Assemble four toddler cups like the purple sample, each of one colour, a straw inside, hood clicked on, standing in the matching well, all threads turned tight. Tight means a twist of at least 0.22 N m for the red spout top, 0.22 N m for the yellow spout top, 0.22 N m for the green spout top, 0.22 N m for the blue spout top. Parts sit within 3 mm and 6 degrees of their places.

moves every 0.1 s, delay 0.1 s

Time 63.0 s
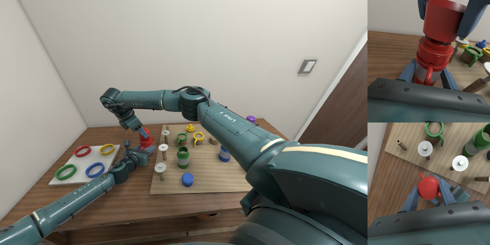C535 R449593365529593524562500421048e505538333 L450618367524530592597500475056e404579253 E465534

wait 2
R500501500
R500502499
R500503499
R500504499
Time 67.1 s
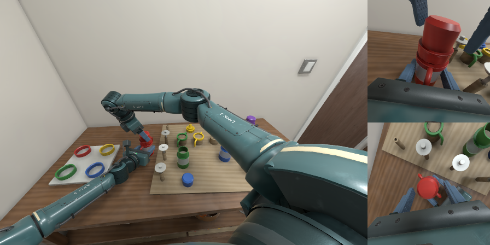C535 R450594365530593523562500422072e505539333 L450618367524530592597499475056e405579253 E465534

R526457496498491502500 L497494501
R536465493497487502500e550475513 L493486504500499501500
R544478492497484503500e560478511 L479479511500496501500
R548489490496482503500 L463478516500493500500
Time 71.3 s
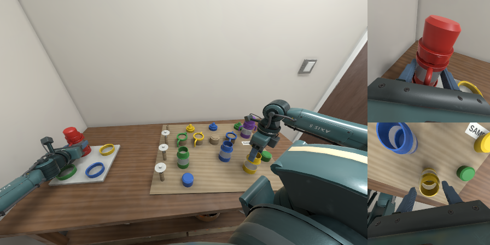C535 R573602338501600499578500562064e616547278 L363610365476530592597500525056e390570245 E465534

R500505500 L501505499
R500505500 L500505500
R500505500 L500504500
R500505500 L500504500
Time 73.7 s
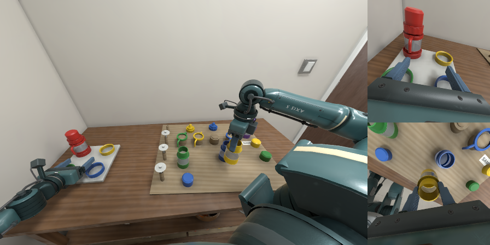C535 R543584335501600499561500579045e608543302 L385612340492531595600500508088e377573217 E465534

R447485503499488501500 L551502518500508500500
R448486505500488501500 L547502523500508500500
R448486507500488500500e455484538 L546502526500507500500
R448487509500488500500e454483533 L545503527500507500500
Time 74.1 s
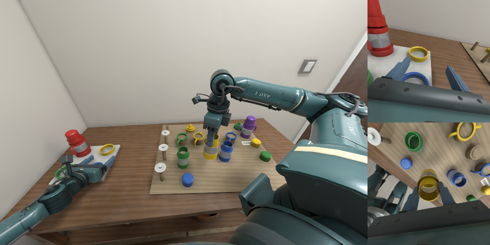C535 R521578337501600499546500589045e592537322 L406613346503531595600500497088e381575226 E465534

R448488512501488501500 L544503527499507500500
R448489513500488501500 L545503527499507500500
R449491515500488501500 L546503526500507500500
R449494517500488500500 L546505524500507500500
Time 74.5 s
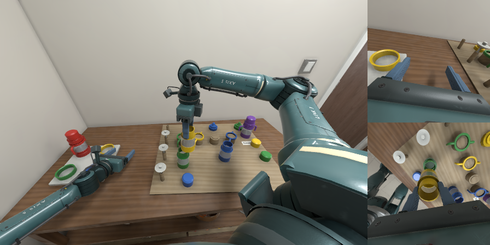C535 R498572341501600499529501596045e571531335 L426614358513531594599500486088e390576240 E465534

R450497519501487500500 L544505519500507500500
R450500521501487501500 L541505514500506500500
R452505523500488501500e453497504 L530505507500504500500
R453511525501488501500 L519505503500503500500
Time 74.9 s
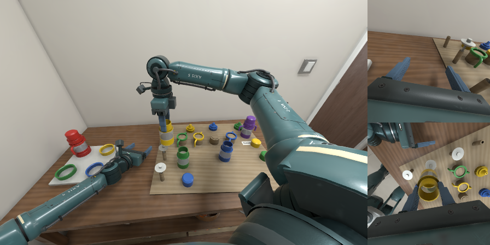C535 R476571349501600499510501599045e548529340 L445616366522531592597500477088e401577251 E465534

R457519525501488501500 L508504500
R461527524501489500500
R469537521501492500500 L500500500
R477544517501494500500
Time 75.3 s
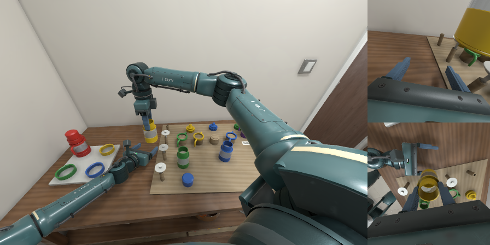C535 R457578360501600499493501600045e528531340 L450618367525531592597500474088e404578253 E465534

R485547513500495501500
R492545508
R497534504501499500500
R500521502
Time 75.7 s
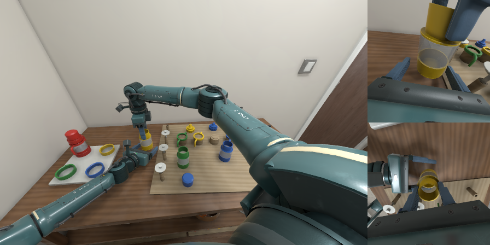C535 R449597365501600499486501599045e518540338 L450618367525531592597500474088e404578253 E465534

R500510501
hold
hold
hold
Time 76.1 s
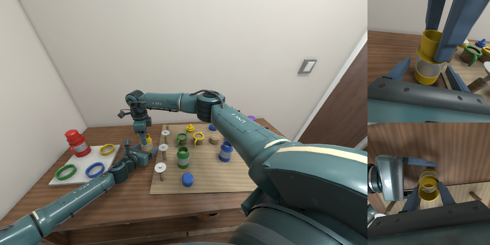C535 R449603365501600500485500599045e518543338 L450618367525531592597500474088e404578253 E465534

R501505500
R501510500
R501511500
R500508500
R500504500
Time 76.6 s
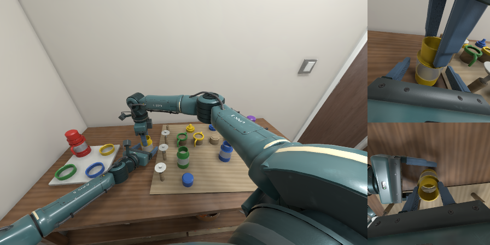C535 R449606365501600500485500599045e518544338 L450618367525531592597500474088e404578253 E465534

hold
hold
R500499500500500500537 L500500500500500500460
L500500500500500500460
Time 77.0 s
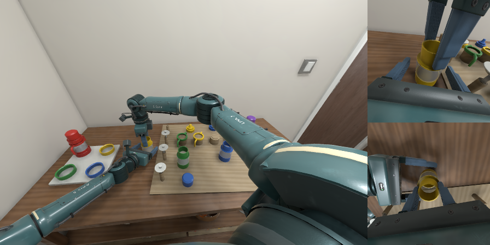C535 R449607365501600500485500599045e518545338 L450618367525531592597500474088e404578253 E465534

L500500500500500500460
R500499500 L500500500500500500460
L500500500500500500460
R500498500 L500500500500500500460
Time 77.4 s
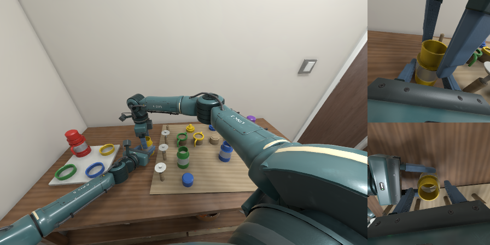C535 R449607365501600500485500599079e518545338 L450618367525531592597500474058e404578253 E465534

R501492500 L500500500500500500490
R504483501500498500500 L500500500500500500490
R515474504500494500500 L500500500500500500490
R528470508500490500500
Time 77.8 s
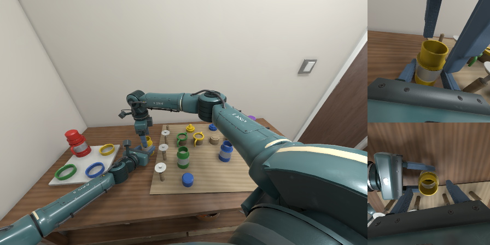C535 R450602366501600500483500599082e519543339 L450618367525531592597500474057e404578253 E465534

R539476511500486501500
R546487512500484501500
R548496513500483500500
R548500514500482499500
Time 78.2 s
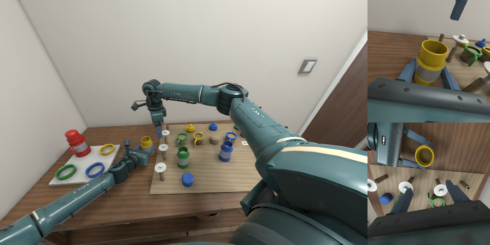C535 R468593370500600501463499593082e535539341 L450618367525531592597500474057e404578253 E465534

R548504514499482499500
R549507513499483500500
R549508513500483500500
R548509513500482500500e536502492
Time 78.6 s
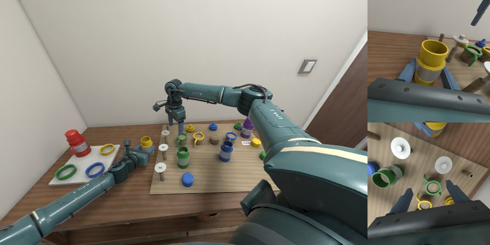C535 R489595376500600500439500580082e552540341 L450618367525531592597500474057e404578253 E465534

R548512513500482500500e533502491
R547515513500483500500e530503490
R542519512500485500500
R536521510500487500500
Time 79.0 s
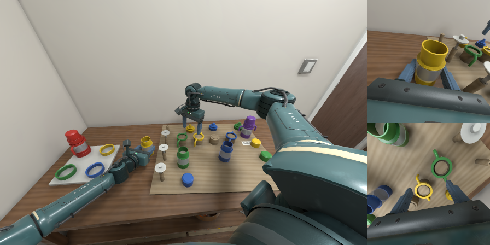C535 R509601382499600500421500561082e567541337 L450618367525531592597500474057e404578253 E465534

R523520506500492499500
R510515503500496499500
R503508501
hold
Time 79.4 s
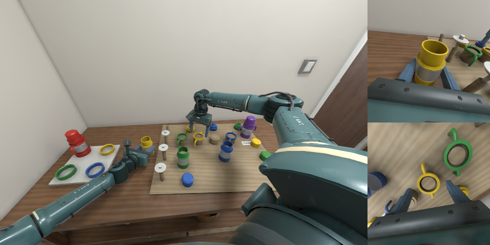C535 R518609384500600500415500552082e573544334 L450618367525531592597500474057e404578253 E465534

R500500500
hold
R499501500
R499507500
R500513499
R500515499
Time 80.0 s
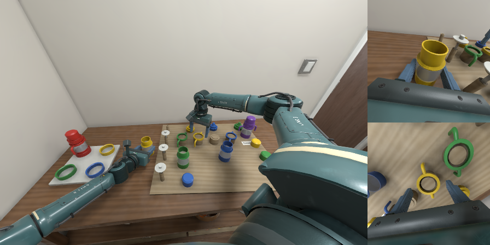C535 R518610384500600500415500552082e573544335 L450618367525531592597500474057e404578253 E465534

R500512500
R500507500
hold
hold
